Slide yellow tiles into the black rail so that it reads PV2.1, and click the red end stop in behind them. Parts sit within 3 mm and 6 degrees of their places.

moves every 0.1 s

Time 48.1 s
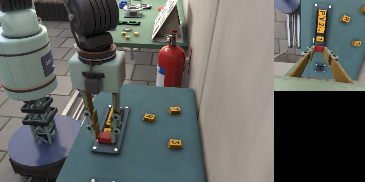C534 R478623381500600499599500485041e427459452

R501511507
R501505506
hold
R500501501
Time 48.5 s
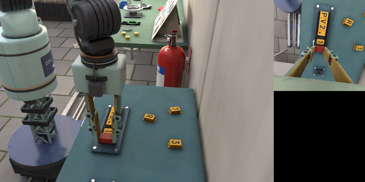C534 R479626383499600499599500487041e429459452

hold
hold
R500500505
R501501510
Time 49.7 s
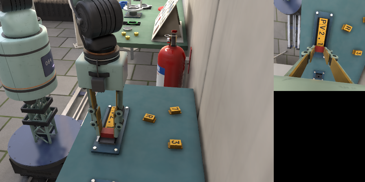C534 R479627390499600500599501487041e430457455

R500507500
R500508500
R500509500
R500512500
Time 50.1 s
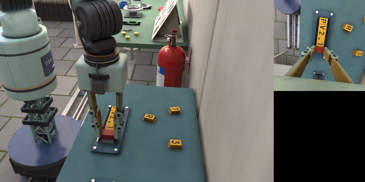C534 R479628390500600500599500487042e430458454

R500514500500500500500
R500516500
hold
hold
R500510500
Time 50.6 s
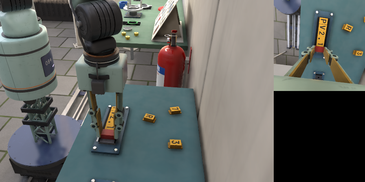C534 R479628390500600500599500487042e430458454

R500505500
R500501500
R500499500
R500498500
hold
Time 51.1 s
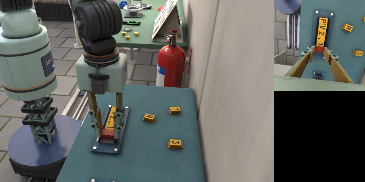C534 R479628390500600500599500487041e430458455

hold
R500500500
hold
hold
hold
R500500500500500500511
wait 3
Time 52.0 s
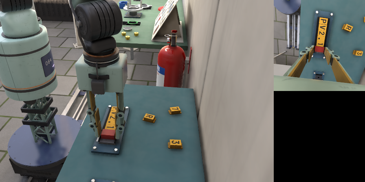C534 R479628390500600500599500487053e430458454

hold
hold
R500497500
R500491501
R499483501
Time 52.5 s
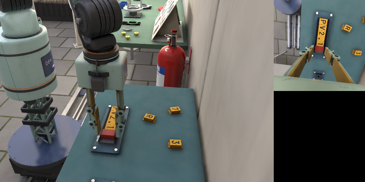C534 R479626390500600500599500487053e429457455

R498475502
R496470505
R493465511
R491466514
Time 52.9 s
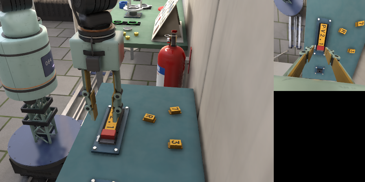C534 R477612393500600499599499487053e425449462

R491471513
R493479509
R495487506
R498492503
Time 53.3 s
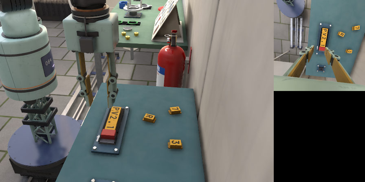C534 R474603397500600499599499487053e420441468

hold
R500500500
hold
hold
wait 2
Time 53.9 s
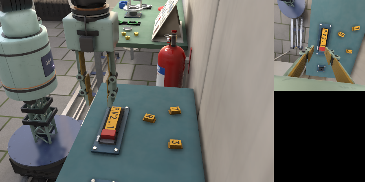C534 R474603397500600500599500487053e420441468

R500500499
hold
hold
hold
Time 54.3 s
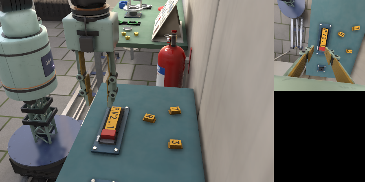C534 R474603397500600500599500487053e420441468

hold
hold
hold
hold
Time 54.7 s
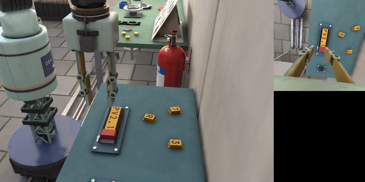C534 R474603397500600500599500487053e420441468

hold
hold
hold
hold
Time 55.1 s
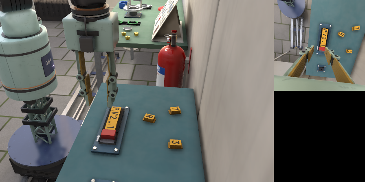C534 R474603397500600500599500487053e420441468

done
